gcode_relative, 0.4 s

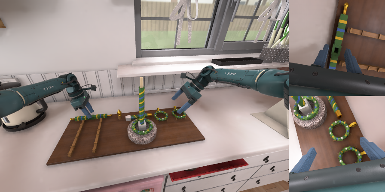R 611 -172 115, 0 59 -80, 100 1 1, 110. L 613 305 50, 4 -25 -97, -99 -15 0, 40. Base. Head 0 31. Camera 119 0 460, 86 0 -51, 0 -100 0

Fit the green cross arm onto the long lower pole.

T1 G91 G1 X0.0 Y0.0 Z0.0 A0.0 B0.0 C0.0 S110.0
T2 G91 G1 X0.4 Y-3.8 Z-14.6
